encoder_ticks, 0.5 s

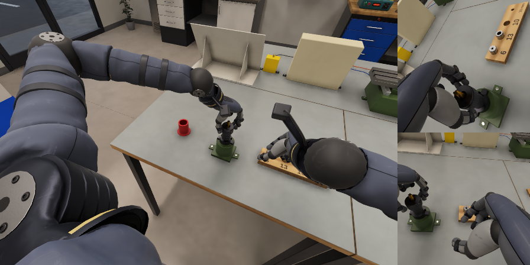R joints 83 20 -86 120 44 -80 118, 456 92 1062, 0 50 -86, 100 -8 -5, 19, tips 15 23 124, 15 70 125, 7 43 74, -10 40 66, -21 39 60. L joints 108 65 -120 115 71 -42 34, 523 250 1002, -1 0 -100, -90 43 1, 44, tips 15 -17 124, 24 -76 126, 6 -76 126, -10 -40 66, -22 -39 59. Torso joints 741. Base. Camera 112 50 1452, 53 43 -73, 62 -78 0
2989,2272,1074,3417,2545,1139,3387,19,15,23,124,15,70,125,7,43,74,-10,40,66,-21,39,60,3276,2784,684,3355,2858,1570,2433,44,15,-17,124,24,-76,126,6,-76,126,-10,-40,66,-22,-39,59,741,0,0,2048

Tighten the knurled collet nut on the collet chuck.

2994,2272,1079,3417,2552,1137,3385,19,15,23,124,15,70,125,6,43,73,-10,41,65,-21,39,60,3162,2661,830,3404,2633,1110,3174,44,15,-16,125,24,-76,126,6,-76,126,-10,-40,66,-21,-40,59,737,0,0,2048
